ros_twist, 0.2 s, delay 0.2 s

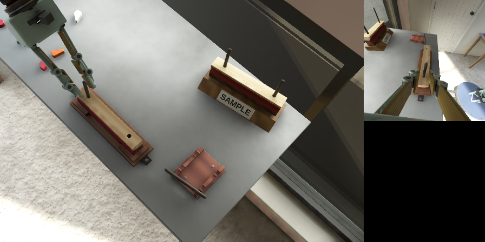R 823 137 114, 0 -71 -71, -100 0 0, 31. Camera 582 -393 1077, 34 25 -91, 69 -72 6

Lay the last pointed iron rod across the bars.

twist: {linear: {x: 0.003, y: -0.007, z: 0.101}, angular: {x: 0.02, y: 0.01, z: 0.00}}
gripper: {position: 0.031}
